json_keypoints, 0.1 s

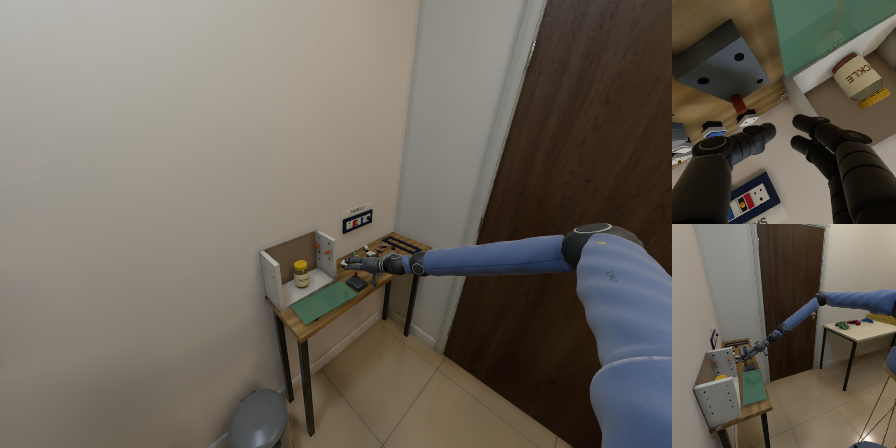R 983 -346 105, 77 46 -45, -18 82 54, 19, tips 0 -22 176, 15 20 178, -15 20 178. Base. Camera 145 -33 737, 87 -25 -42, -27 -96 0
{"arm": {"points": [891.3, -402.0, 158.3, 986.7, -362.4, 94.2, 979.6, -330.2, 115.5], "thumb": [0.0, -21.6, 176.4], "index": [15.2, 20.1, 178.2], "middle": [-15.2, 20.1, 178.1]}, "base": [0.0, 0.0, 0.000]}

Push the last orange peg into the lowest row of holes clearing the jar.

{"arm": {"points": [896.6, -423.1, 149.7, 997.0, -391.6, 88.7, 988.4, -357.0, 105.0], "thumb": [0.0, -22.0, 176.5], "index": [15.2, 20.0, 178.3], "middle": [-15.2, 19.7, 178.2]}}
